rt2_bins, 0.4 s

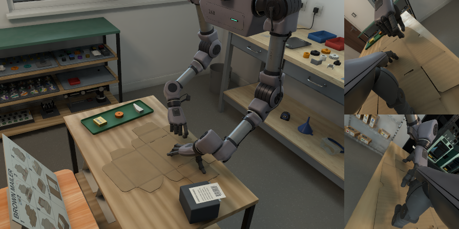R 238 -38 807, 5 12 -99, 42 90 13, 29, tips 16 16 108, 24 77 109, 5 44 75, -11 40 66, -27 38 60. L 312 112 776, 0 0 -100, -4 100 0, 96, tips 15 38 107, 29 -129 107, 5 -133 105, -19 -130 105, -45 -123 84. Base. Camera 1105 878 1742, -56 -63 -54, -77 64 4

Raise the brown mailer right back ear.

0 128 132 122 128 128 128 177 128 128 128 128 128 128 128 128 128 128 128 128 128 128 128 128 128 128 128 128 128 0 128 129 128 128 127 127 128 127 128 128 128 128 128 128 128 128 128 128
